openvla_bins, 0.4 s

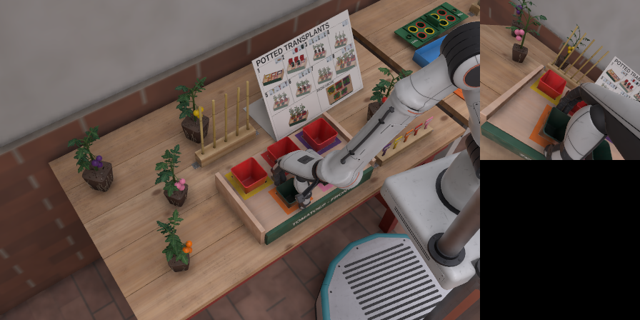R 154 94 1473, -2 59 81, -56 -68 48, 86, tips 21 13 177, 34 119 178, 9 120 178, -14 57 91, -30 55 84. Base. Camera 2119, 0 -58 -82

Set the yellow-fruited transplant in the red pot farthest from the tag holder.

128 124 122 128 128 128 161 128 128 128 128 128 128 128 128 128 128 128 129 128 128 128 128 128 128
